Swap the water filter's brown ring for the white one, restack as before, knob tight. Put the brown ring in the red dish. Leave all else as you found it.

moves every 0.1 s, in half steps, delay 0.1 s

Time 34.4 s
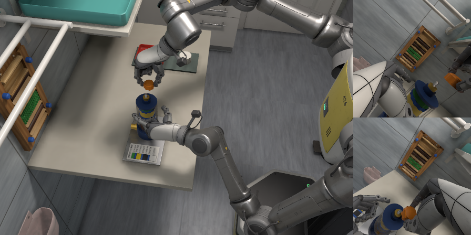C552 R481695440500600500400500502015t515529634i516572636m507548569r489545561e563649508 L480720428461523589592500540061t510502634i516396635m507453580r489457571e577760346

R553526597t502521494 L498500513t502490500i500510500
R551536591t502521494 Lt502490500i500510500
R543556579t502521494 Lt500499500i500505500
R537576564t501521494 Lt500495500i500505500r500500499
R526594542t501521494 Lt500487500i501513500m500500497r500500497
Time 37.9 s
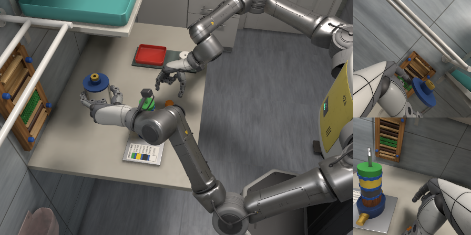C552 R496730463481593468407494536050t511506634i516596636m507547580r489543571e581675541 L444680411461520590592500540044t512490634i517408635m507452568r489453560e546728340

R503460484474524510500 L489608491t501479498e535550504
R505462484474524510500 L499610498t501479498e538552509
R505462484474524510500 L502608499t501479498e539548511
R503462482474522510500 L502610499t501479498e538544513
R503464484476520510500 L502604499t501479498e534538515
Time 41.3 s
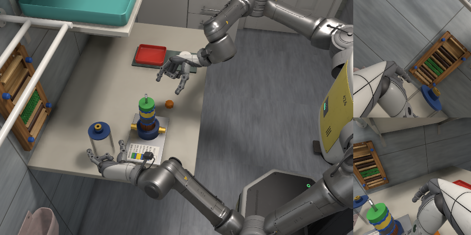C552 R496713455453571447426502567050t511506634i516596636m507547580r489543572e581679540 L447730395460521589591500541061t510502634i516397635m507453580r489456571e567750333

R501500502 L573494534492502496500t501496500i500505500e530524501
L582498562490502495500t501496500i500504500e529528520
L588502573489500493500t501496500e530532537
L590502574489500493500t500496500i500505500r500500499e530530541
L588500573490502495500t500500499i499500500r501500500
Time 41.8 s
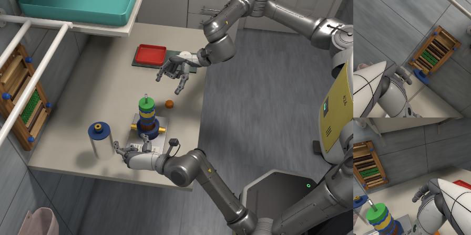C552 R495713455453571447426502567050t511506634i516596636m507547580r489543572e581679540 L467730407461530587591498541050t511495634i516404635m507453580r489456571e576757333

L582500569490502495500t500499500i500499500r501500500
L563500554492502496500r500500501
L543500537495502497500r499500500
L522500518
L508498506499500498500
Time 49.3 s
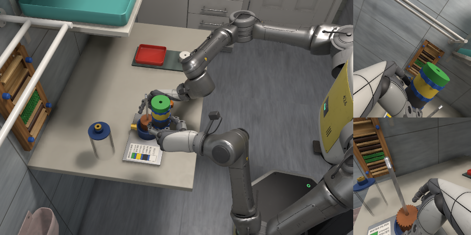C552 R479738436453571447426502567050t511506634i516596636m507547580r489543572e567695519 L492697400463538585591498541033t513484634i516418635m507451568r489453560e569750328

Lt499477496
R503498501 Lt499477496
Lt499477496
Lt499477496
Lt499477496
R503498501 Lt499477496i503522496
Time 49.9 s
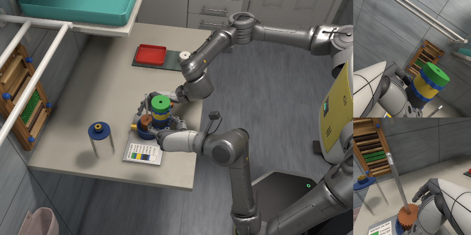C552 R478739436453571447426502567050t511506634i516596636m507547580r489543572e567696518 L492697401463538585591498541033t513484634i516418635m507451568r489453560e569750328

L503496503t498477496
Lt499477496
Lt498477495
Lt498477495
Lt498477495
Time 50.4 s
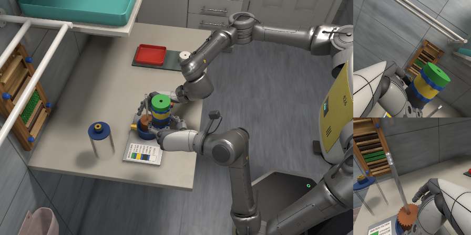C552 R478739436453571447426502567050t511506634i516596636m507547580r489543572e567696518 L492697401463538585591498541033t513484634i517418636m507451568r489453560e568750329

Rt500501500i500499500 Lt498477496
R500500500t501504500i500495500 Lt498477496
Rt501507500i500492500 Lt498477496
Rt501509500i500490500 Lt498477496
Rt501509500i500490500 Lt498477496
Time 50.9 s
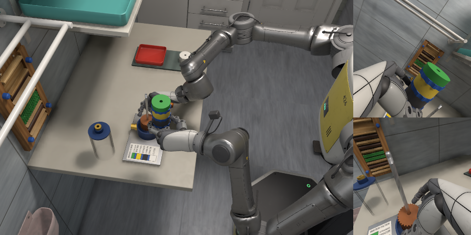C552 R478740436453571447426502567042t512511634i516590636m507547580r489543572e567696518 L492697401463538585591498541033t513484634i517418636m507451568r489453560e568750329

Rt501508500i500490500 Lt498477496
Rt499497500i500494500 Lt498477496
Ri500498499 Lt498477495i502521495
Rt500505499i501491498m500500499r500500499 Lt498477495
Rt501514498i502484497m500500497r500500497 Lt498477496
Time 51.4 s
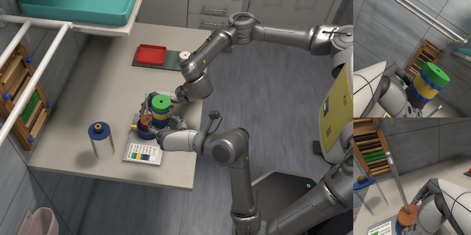C552 R478740436453571447426502568035t512512634i516581635m507547580r489543572e567696518 L492697401463538585591498541033t513484634i517419635m507451568r489453560e568750329

Rt501520497i502479495m500500496 Lt498477496
Rt501518497r500500497 Lt499477496
Rt501520497i502478495m500500497r500500497 Lt499477496
Rt501520497i503478495m500500497r500500497 Lt499477496
R504494499t501520497m500500497r500500497 Lt499477496
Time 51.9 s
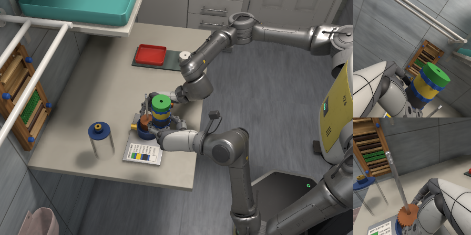C552 R478740436453571447426502568031t513516634i516579635m507547575r489543567e567696518 L492697401463538585591498541033t513484634i517419635m507451568r489453560e568750329

R504488499t501520497m500500497r500501497 Lt499477496
R504476499t501520497m500500497r500501497 Lt499477496
R504460499t501520497m500500497r500501497 Lt499477496
R504448501t501520497m500500497 Lt499477496
R504438501t501520497m500501498r500501498e496480501 Lt499477496
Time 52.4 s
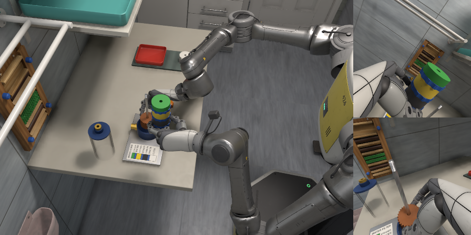C552 R478735436453571447426502568031t513516634i516578635m507547570r489544562e566694518 L492697401463538585591498541033t513484634i517419635m507451568r489453560e568750329

R504438501t501520497m500501498e496478501 Lt499477496
R504440501t501520497m500501499r500502499 Lt499477496
R504442501t501520497 Lt499477496
R504442501t501520497 Lt499477496
R504440501t500520497 Lt499477496
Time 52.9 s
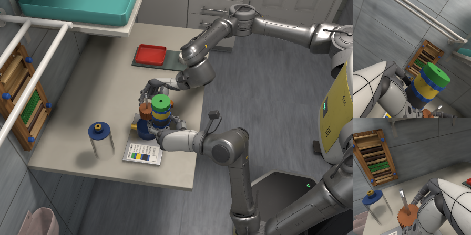C552 R478721436453571447426502568032t513515634i516578635m507548568r489546560e566687519 L492697401463538585591498541033t513484634i517419635m507451568r489453560e568750329

R506442500t500520497 Lt499477496
R504442501t500520497 Lt499477496
R504444501t500520497 Lt499477496
R504442501t500520497 Lt499477496
R504442501t500520497 Lt499477496
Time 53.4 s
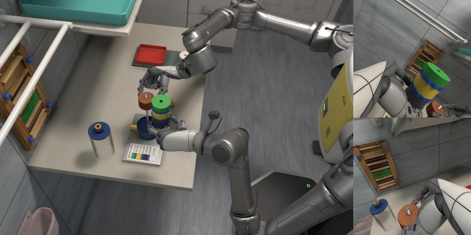C552 R478708436453571447426502568032t513516634i516578635m507548568r489547560e565679519 L492697401463538585591498541033t513484634i517419635m507451568r489453560e568750329

R504442501t500520497 Lt499477496
R504442501t500520497 Lt499477496
R506444505t500520497 Lt499477496
R504446513t500520497 Lt499477496
R504460539t500520497 L504498501t499477496
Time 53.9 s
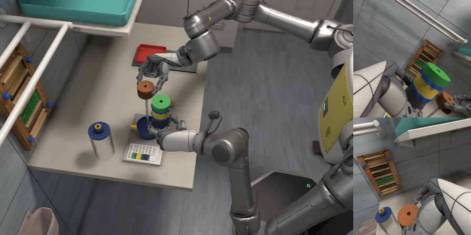C552 R478694436453571447426502567032t513515634i516578635m507548568r489547560e565671519 L492697401463538585591498541033t513484634i517419635m507451568r489453560e568750329

R500484573t500520497 Lt499477496
R498500599t500520497 Lt499477496
R497508612t500520497 Lt499477496
R499516611500504500500t500520497 Lt499477496
R498526607500506500500t500520497 Lt499477496
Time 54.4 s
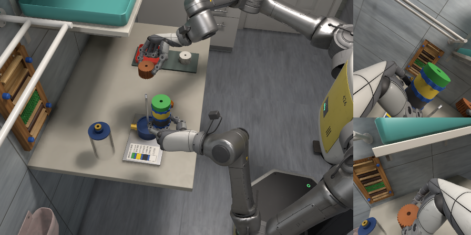C552 R477691458453571447426502568032t513515634i516578635m507548568r489547560e573670532 L492698401463538585591498541033t513484634i517419635m507451568r489453560e568750329

R499538603500508500500t500520497 Lt499477496
R498546601500508500500t500520497 Lt499477496
R500548601500510500500t500520497 Lt499477496
R500548601500510500500t500520497 Lt499477496
R499548599500510500500t500520497 Lt499477496
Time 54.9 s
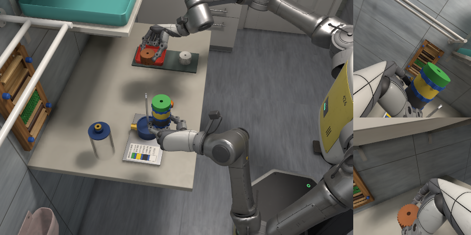C552 R476703486449571451432502573032t513515634i516578635m507548568r489547560e586675545 L492697401463538585591498541033t513484634i517419635m507451568r489453560e568750329

R499548599500510500500t500520497 Lt499477496
R499548599500510500500t500520497 Lt499477496
R499548599501510502500t500520497 Lt499477496
R499548599503510501500t500520497 Lt499477496
R499548599500510500500t500520497 Lt499477496
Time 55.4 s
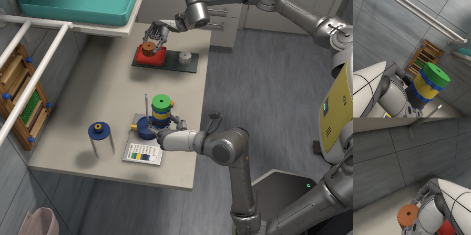C552 R475716513445571455438502579032t513515634i516578635m507548568r489547560e597681553 L492697401463538585591498541033t513484634i517419635m507451568r489453560e568750329

R499546597500510500500t500520497 Lt499477496
R499546597500508500500t500520497 Lt499477496
R498550589501508502500t500520497 Lt499477496
R500552573501508502500t500520497 Lt499477496
R500550548t500520497 Lt499477496
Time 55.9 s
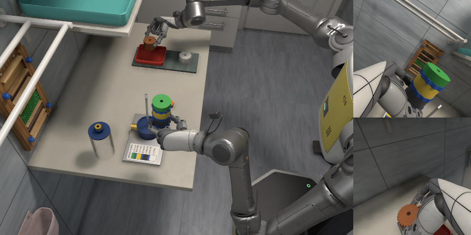C552 R474730539442571459444502583032t513515634i516578635m507548568r489547560e603686556 L492697401463538585591498541033t513484634i517419635m507451568r489453560e568750329

R502544520t500520497 Lt499477496
R503530501t500520497 Lt499477496
R503512495502502499500t500520497 Lt499477496
Rt500520497 Lt499477496
Rt500520497 Lt499477496
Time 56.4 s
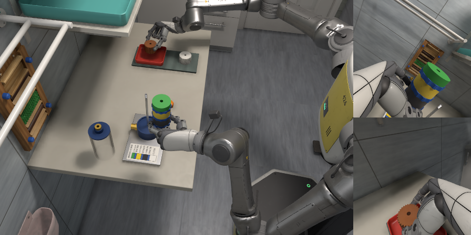C552 R474739543441571461446502584032t513515634i516578635m507548568r489547560e603691555 L492697401463538585591498541033t513484634i517419635m507451568r489453560e568750329

Rt500520497 Lt499477496
R501504497t500520497 Lt499477496
R503516495t500520497 Lt499477496
R505528494t500520497 Lt499477496
R503536495t500520497 Lt499477496
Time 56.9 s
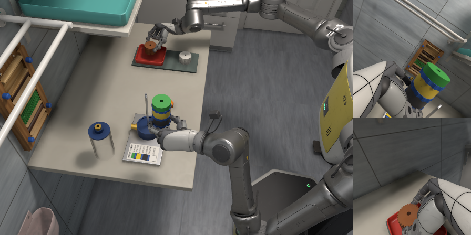C552 R474742543441571461446502584032t513515634i516578635m507548568r489547560e603691555 L492697401463538585591498541033t513484634i517419635m507451568r489453560e568750329

R501536497t500520497 Lt499477496
R503526497t500520496 Lt499477496
R501516497t499510499i501489498 Lt499477496
R501506496t500501500i500500501 Lt499477496
Rt500500501i500501500 Lt499477496
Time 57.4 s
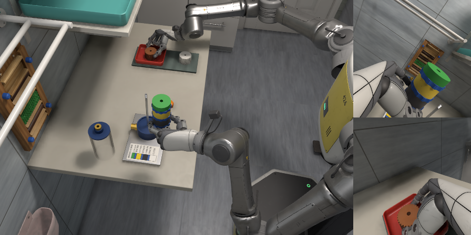C552 R474749543441571461446502584032t513515634i516578635m507548568r489547560e602696554 L492697401463538585591498541033t513484634i517419635m507451568r489453560e568750329

Rt500499500i500501500 Lt499477496
Lt499477496
Rt500499500i500501500 Lt499477496
R504490499t499496500i500505500m500500501 Lt499477496
R504478499t499494500i500511500m500499506r500498505 Lt499477496
